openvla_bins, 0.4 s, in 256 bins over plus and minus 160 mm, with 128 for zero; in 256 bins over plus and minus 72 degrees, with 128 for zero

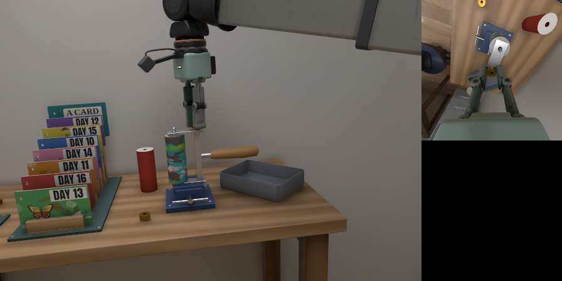R -31 -41 706, 6 97 24, -48 -18 86, 20. Camera 299, -6 -97 -24

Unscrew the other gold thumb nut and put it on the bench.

128 128 128 123 46 108 0
